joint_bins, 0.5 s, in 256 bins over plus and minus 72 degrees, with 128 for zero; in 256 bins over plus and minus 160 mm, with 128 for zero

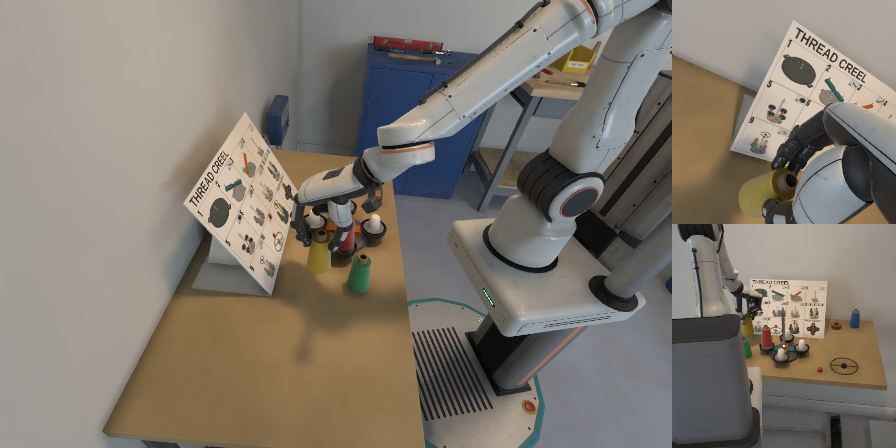R joints -1 -2 135 -59 28 71, 537 -46 159, -1 1 -100, 84 -54 -1, 34, tips 22 37 176, 33 92 178, 9 92 178, -15 61 79, -31 59 72. Torso joints 508. Base. Camera 634 458 666, -18 -72 -66, -98 18 8

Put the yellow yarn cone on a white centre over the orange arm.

156 129 120 143 128 106 36 128 128 128 128 128 128 128 128 128 128 128 128 128 128 128 128 128 128 128
